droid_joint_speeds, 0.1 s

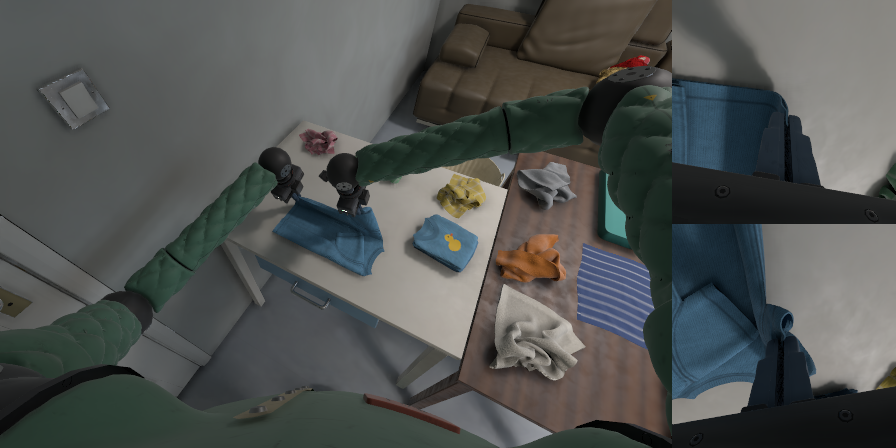R joints 85 21 -117 104 -117 75 19, 704 -1 867, 23 -19 -95, 93 -26 28, 3. L joints 24 29 -33 100 34 -85 -79, 783 206 816, 29 -13 -95, 87 -37 32, 3. Torso joints 812. Base. Head 6 53. Camera 138 9 1562, 59 6 -81, 10 -100 0

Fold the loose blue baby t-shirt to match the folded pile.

[-0.02, -0.09, -0.04, 0.19, -0.26, 0.27, 0.60, 0.95, -0.15, 0.07, 0.06, 0.15, -0.07, 0.26, 0.02, 1.00, 0.000, 0.000, 0.000, 0.00, 0.00, 0.00]
